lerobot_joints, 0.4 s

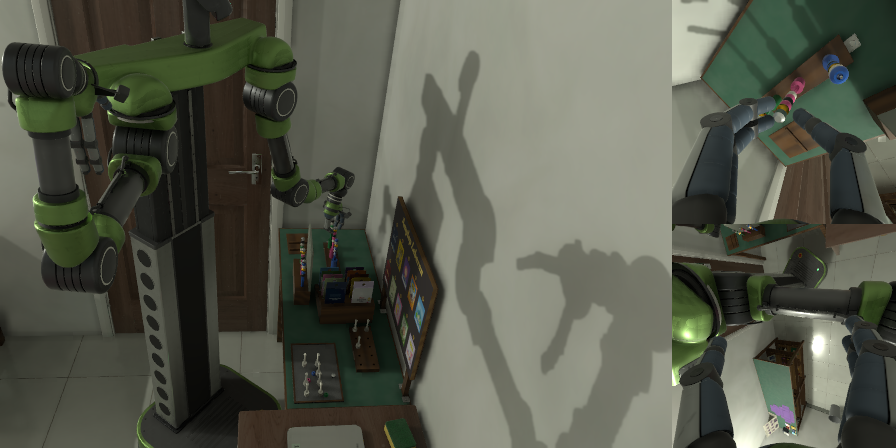R joints 58 78 109 4 108 -3, 189 -403 1703, -23 36 -90, 56 -71 -42, 126, tips 0 -75 146, 12 74 147, -12 74 147. L joints 88 12 69 -2 -106 -3, 91 653 887, 1 25 -97, -8 -96 -25, 19, tips 0 19 146, 12 -18 147, -12 -18 147. Torso joints 832. Base. Camera 1021 -940 2165, -42 71 -56, 83 55 9
{"right_j1.pos": 57.9, "right_j2.pos": 77.7, "right_j3.pos": 109.4, "right_j4.pos": 3.9, "right_j5.pos": 107.8, "right_j6.pos": -3.4, "right_grip.pos": 100, "right_thumb_x.pos": 0.0, "right_thumb_y.pos": -74.8, "right_thumb_z.pos": 145.6, "right_index_x.pos": 11.5, "right_index_y.pos": 73.6, "right_index_z.pos": 146.7, "right_middle_x.pos": -11.5, "right_middle_y.pos": 73.6, "right_middle_z.pos": 146.7, "left_j1.pos": 88.4, "left_j2.pos": 11.9, "left_j3.pos": 68.5, "left_j4.pos": -1.8, "left_j5.pos": -105.9, "left_j6.pos": -3.2, "left_grip.pos": 15, "left_thumb_x.pos": 0.0, "left_thumb_y.pos": 18.6, "left_thumb_z.pos": 145.6, "left_index_x.pos": 11.5, "left_index_y.pos": -17.8, "left_index_z.pos": 146.6, "left_middle_x.pos": -11.5, "left_middle_y.pos": -17.7, "left_middle_z.pos": 146.9, "t1.pos": 832.0, "forward.pos": 0.0, "left.pos": 0.0, "turn_left.pos": 0.0}

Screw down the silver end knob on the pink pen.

{"right_j1.pos": 57.9, "right_j2.pos": 77.7, "right_j3.pos": 109.4, "right_j4.pos": 3.8, "right_j5.pos": 107.8, "right_j6.pos": -3.4, "right_grip.pos": 100, "right_thumb_x.pos": 0.0, "right_thumb_y.pos": -74.8, "right_thumb_z.pos": 145.6, "right_index_x.pos": 11.5, "right_index_y.pos": 73.6, "right_index_z.pos": 146.8, "right_middle_x.pos": -11.5, "right_middle_y.pos": 73.6, "right_middle_z.pos": 146.8, "left_j1.pos": 89.8, "left_j2.pos": 11.3, "left_j3.pos": 69.2, "left_j4.pos": 21.7, "left_j5.pos": -94.9, "left_j6.pos": 56.7, "left_grip.pos": 15, "left_thumb_x.pos": 0.0, "left_thumb_y.pos": 18.8, "left_thumb_z.pos": 145.0, "left_index_x.pos": 11.5, "left_index_y.pos": -18.1, "left_index_z.pos": 146.3, "left_middle_x.pos": -11.5, "left_middle_y.pos": -17.4, "left_middle_z.pos": 147.3, "t1.pos": 832.0, "forward.pos": 0.0, "left.pos": 0.0, "turn_left.pos": 0.0}
